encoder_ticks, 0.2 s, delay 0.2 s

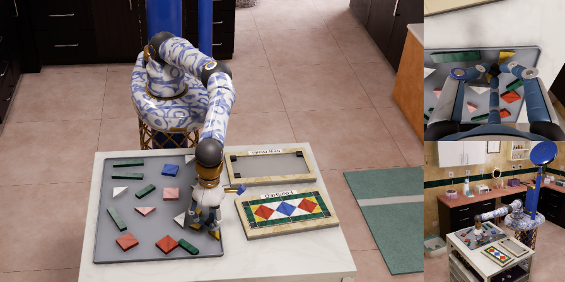R joints -34 79 -69 52 68 81 17, 675 116 870, 0 0 -100, 86 -51 0, 21, tips 0 -17 147, 17 9 146, -16 9 147. Torso joints 546. Base. Camera 1767 33 2001, -79 6 -61, 7 100 1
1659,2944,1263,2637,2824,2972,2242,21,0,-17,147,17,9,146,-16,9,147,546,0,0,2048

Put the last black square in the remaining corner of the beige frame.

1481,2894,1279,2804,2800,2920,1876,6,0,-15,146,13,8,145,-12,7,145,547,0,0,2048
